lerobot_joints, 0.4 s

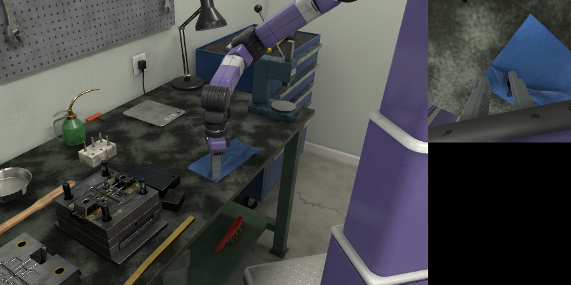R joints -50 53 -102 95 -128 84 64, 195 440 18, 0 0 -100, 100 -4 0, 30. Torso joints 608. Camera -808 672 734, 84 -19 -51, -22 -98 1
{"j1.pos": -50.3, "j2.pos": 53.2, "j3.pos": -102.2, "j4.pos": 95.0, "j5.pos": -127.9, "j6.pos": 83.5, "j7.pos": 63.8, "grip.pos": 28, "t1.pos": 608.0}

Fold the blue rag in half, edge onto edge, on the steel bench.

{"j1.pos": -55.6, "j2.pos": 52.6, "j3.pos": -100.2, "j4.pos": 93.3, "j5.pos": -128.1, "j6.pos": 84.1, "j7.pos": 66.6, "grip.pos": 28, "t1.pos": 608.0}
